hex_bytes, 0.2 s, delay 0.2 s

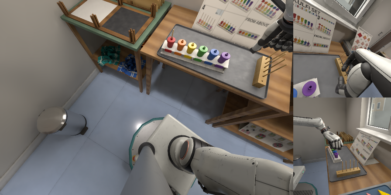R 511 370 378, 8 100 5, 94 -10 33, 9, tips 24 45 155, 25 88 157, 9 62 105, -14 57 94, -31 56 85. Base. Camera 550, 0 93 37, 100 0 0

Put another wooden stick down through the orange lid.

6729A38467F67DC7FAEF9800800800800800800800800800800800800800800800800800800
